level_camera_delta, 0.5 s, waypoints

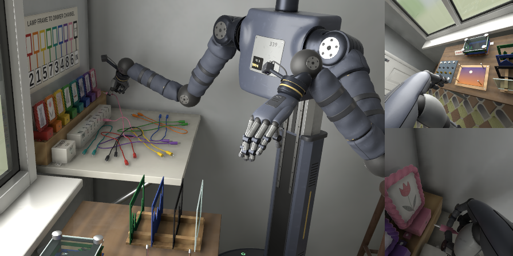R -355 552 1932, -47 88 5, 11 0 99, 0, tips 18 35 106, 20 57 108, 7 45 63, -10 43 56, -22 42 51. L 184 385 952, 0 100 0, 79 0 61, 96, tips 15 12 123, 21 -106 124, 4 -106 125, -13 -107 122, -28 -104 102. Base. Camera 646, 2 34 94, 100 -5 0

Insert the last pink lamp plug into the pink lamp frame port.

R492501501500500500499t500504498i499496498m500500501r500500500l500500500 L500500500 B500500500
